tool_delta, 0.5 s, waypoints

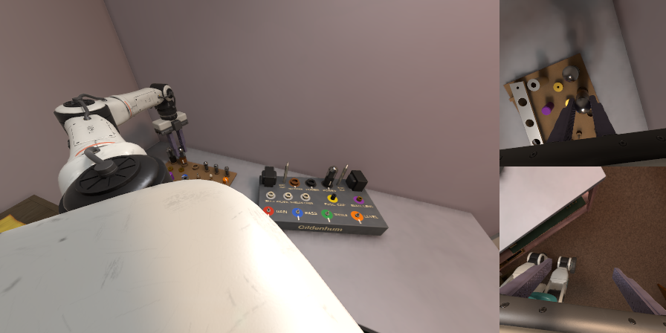R 352 244 -193, 0 100 0, 47 0 -88, 128. L -322 443 638, 0 100 0, 54 0 84, 30. Base. Head 62 40. Camera 1337, 0 64 77, 100 0 0

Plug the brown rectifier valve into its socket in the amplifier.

R500501500 L430521440500500500470 B500500500
